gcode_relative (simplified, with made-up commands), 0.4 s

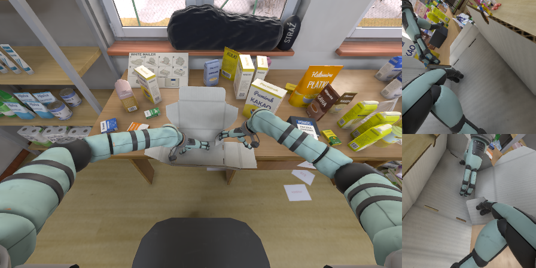R 487 -155 815, -9 -15 -98, 47 86 -18, 81, tips 13 -31 88, 19 110 90, 3 109 91. L 483 32 761, 14 1 -99, -19 98 -2, 81, tips 13 27 92, 17 -105 94, 3 -106 94. Base. Head 0 48. Camera 111 0 1396, 60 0 -80, 0 -100 0

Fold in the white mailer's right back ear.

T1 G91 G1 X15.2 Y24.5 Z-23.2 A-0.1 B0.1 C1.5 S80.6
T1 M100 (middle) 0.7 1.0 -0.5
T2 G91 G1 X0.0 Y0.4 Z0.0
T2 M100 (thumb) 0.4 1.0 -1.0
